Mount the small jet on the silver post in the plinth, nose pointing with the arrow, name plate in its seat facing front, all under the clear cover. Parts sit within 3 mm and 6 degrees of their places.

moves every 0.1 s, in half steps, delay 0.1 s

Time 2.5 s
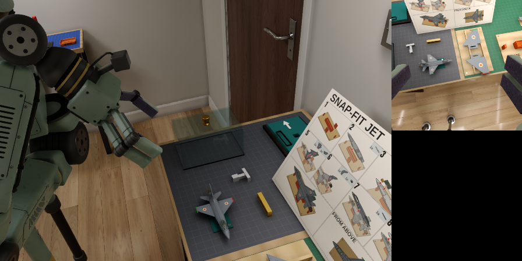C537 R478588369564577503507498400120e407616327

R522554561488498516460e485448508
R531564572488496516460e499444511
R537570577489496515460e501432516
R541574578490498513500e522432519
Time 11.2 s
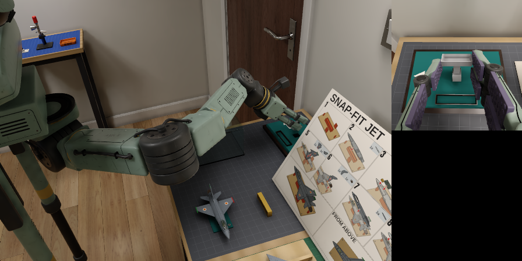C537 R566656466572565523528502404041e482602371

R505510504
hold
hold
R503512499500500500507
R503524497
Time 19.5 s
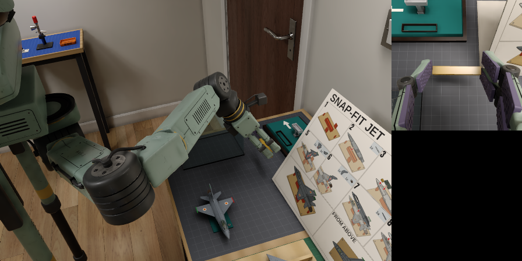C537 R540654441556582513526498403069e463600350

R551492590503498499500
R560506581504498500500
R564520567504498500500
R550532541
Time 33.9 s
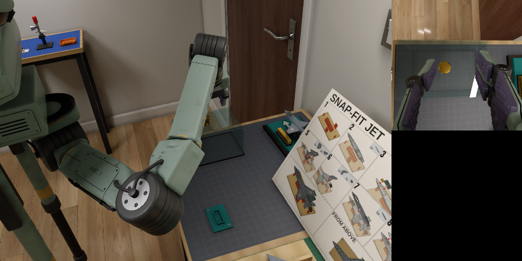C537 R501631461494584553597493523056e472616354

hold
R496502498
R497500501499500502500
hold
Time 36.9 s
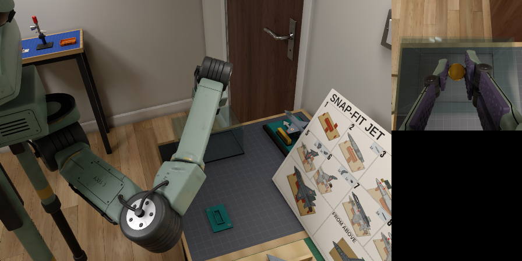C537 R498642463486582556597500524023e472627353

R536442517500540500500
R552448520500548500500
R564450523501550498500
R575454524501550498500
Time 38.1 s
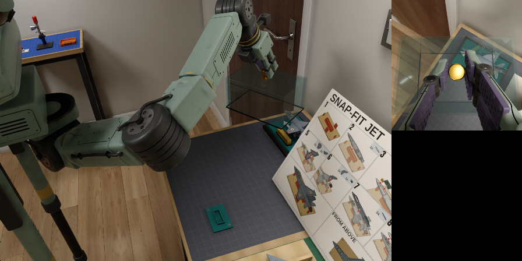C537 R546613471541582541571500429023e478592371

R585480484501550498500e527498552
R572488483501548498500e524502549
R560498484498546499500e517496545
R543510489498534499500
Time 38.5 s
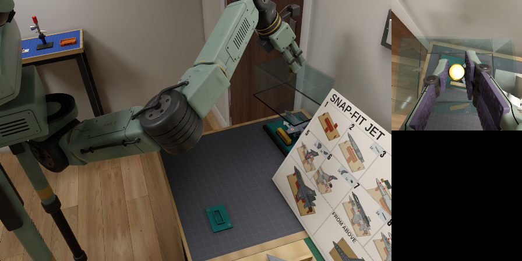C537 R564609468553581524541501409023e484592382

R528516493500522500500
R513514495500510500500
hold
R498498499
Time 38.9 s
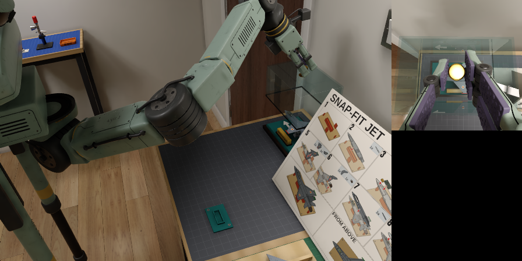C537 R569612467556582516527500404023e486591387

hold
R500500500
R500518500
R500536500
R501550498
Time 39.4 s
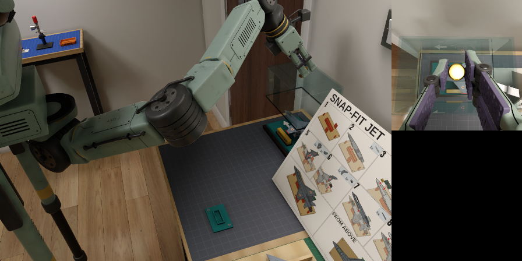C537 R569614467556582516527500404023e486592387

R498560499
R498562499
R498562499
R500556500
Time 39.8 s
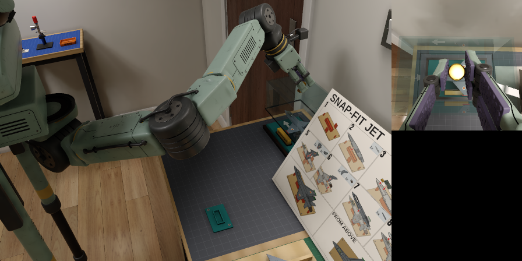C537 R569626467556581516527500404023e487598383

R499548502
R498534499
R498522499
R498514499
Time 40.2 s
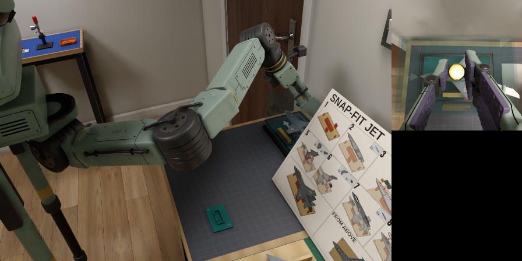C537 R569637467556581516527500404023e488602382

R500514500
R500512500
R498510499
R498506499
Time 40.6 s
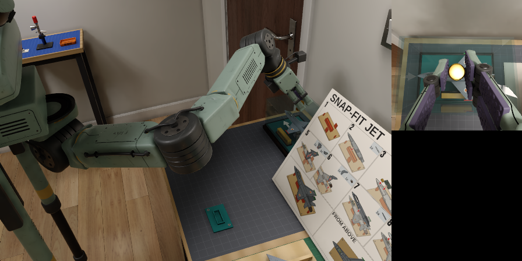C537 R569641467556582516528500404023e488604381

hold
hold
R500498500
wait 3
R500500500500500500517
R500502500
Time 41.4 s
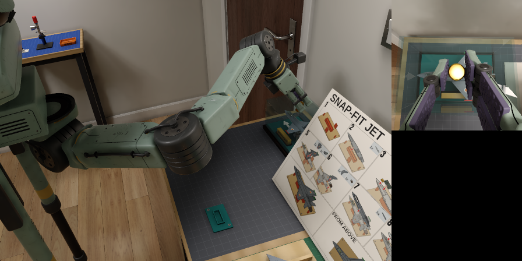C537 R569641467556582516528500404023e488604381

hold
hold
hold
hold
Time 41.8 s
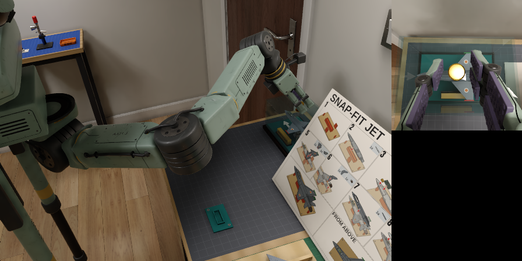C537 R569642467556581516528500404040e488604381

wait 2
R500492500
R500472500
R487458499502500501530
R460454495
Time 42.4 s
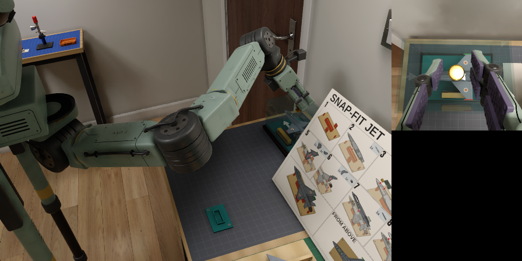C537 R569638467556581516528500404040e488603381

R434454489504500500500
R416456485504498500500
R413452477
R420442472499500502500
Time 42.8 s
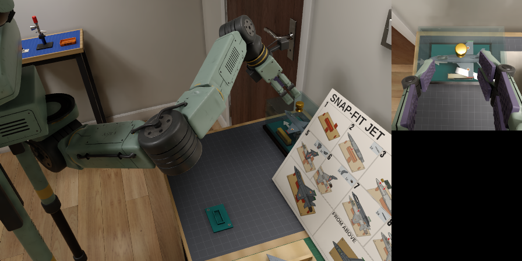C537 R554628465556581519528503404066e483598375

R440442472497502501500
R465458475495502502500
R486478483
R497492492497500501500
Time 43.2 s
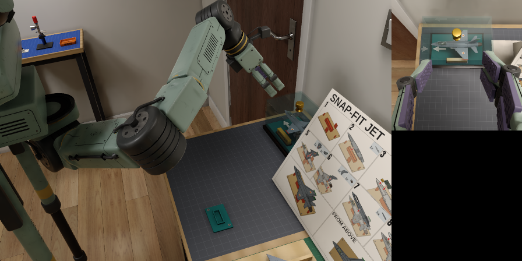C537 R543617459556581516527501404070e476591368

hold
hold
R500500500
hold
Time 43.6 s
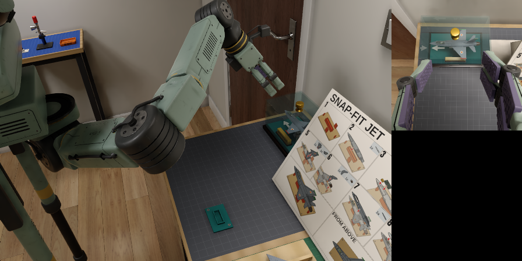C537 R543617458556582516527500404070e475591368

hold
hold
hold
hold
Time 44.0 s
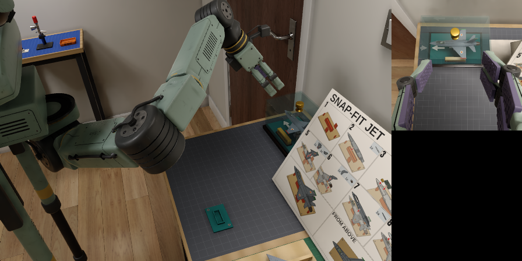C537 R543617458556582516527500404070e475591368

hold
hold
hold
hold
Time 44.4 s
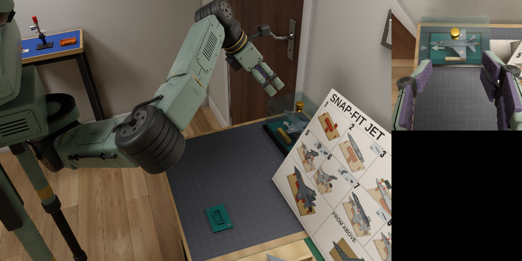C537 R543617458556582516527500404070e475591368

done
